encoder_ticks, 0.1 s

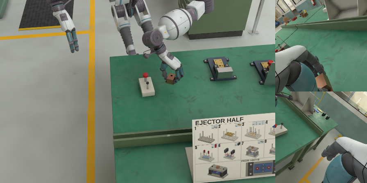R joints 55 143 -35 112 -31 33 160, 541 -606 263, 0 0 -100, 100 0 0, 119, tips 21 -14 152, 30 130 154, 6 130 155. L joints 135 0 -95 71 65 -103 112, 856 -164 89, 1 0 -100, -71 -71 -1, 30, tips 22 -32 153, 33 -83 154, 9 -82 154. Torso joints 272. Base. Camera 1981 -800 1326, -65 25 -72, 39 92 -2
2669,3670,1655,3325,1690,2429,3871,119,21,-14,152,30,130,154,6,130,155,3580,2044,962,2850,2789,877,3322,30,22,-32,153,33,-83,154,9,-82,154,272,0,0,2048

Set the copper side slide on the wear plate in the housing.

2663,3669,1654,3328,1687,2422,3872,119,21,-14,152,30,130,154,6,130,155,3607,2156,972,2992,2778,967,3184,15,25,-62,143,31,-67,150,8,-67,149,277,0,0,2048
